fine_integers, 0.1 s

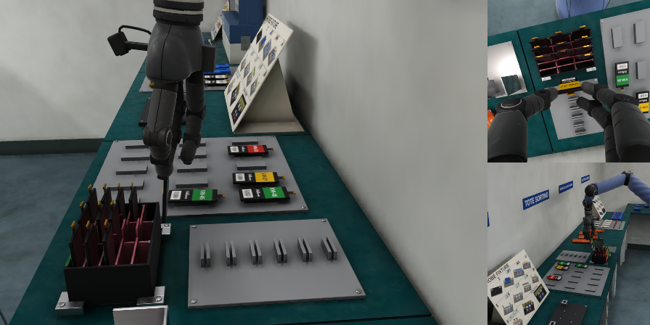R 606 -400 173, -10 4 -99, 44 90 -1, 36, tips 0 -30 176, 15 31 179, -15 25 177. Camera 535 -1006 416, 25 89 -39, 96 -27 0
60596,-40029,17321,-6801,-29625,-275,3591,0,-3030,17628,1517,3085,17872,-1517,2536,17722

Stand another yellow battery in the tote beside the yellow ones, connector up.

56394,-39296,17396,-6763,-29485,-251,2110,0,-2732,17540,1517,2439,17749,-1517,2550,17716
